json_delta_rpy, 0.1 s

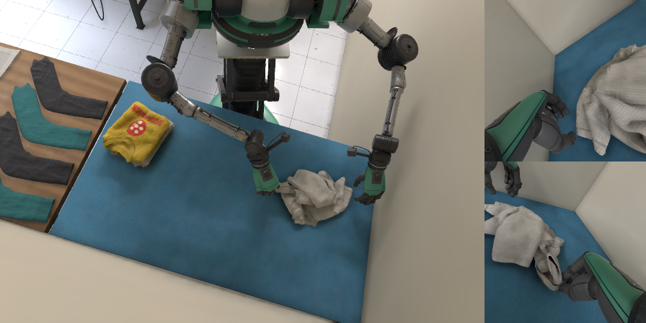R 562 19 56, -3 8 -100, 93 36 0, 0, tips 14 43 125, 24 52 126, 5 48 123, -13 47 122, -28 49 109. L 599 348 52, 0 0 -100, -100 5 0, 34, tips 15 -22 124, 21 -71 126, 4 -72 125, -12 -72 121, -28 -74 109. Base. Camera 826 -183 1031, -34 11 -93, 7 99 9

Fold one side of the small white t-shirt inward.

{"left": {"position": {"x": 1.2, "y": 0.2, "z": -4.3}}}
